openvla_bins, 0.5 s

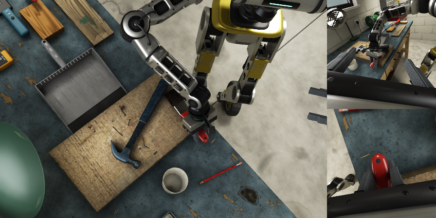R 131 95 1386, 11 64 76, -81 50 -30, 30. L 442 -16 1167, -96 -24 18, 29 -64 72, 110. Camera 1330, 14 -35 -93

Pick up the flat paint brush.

129 124 115 126 131 127 1 128 128 128 128 128 128 255
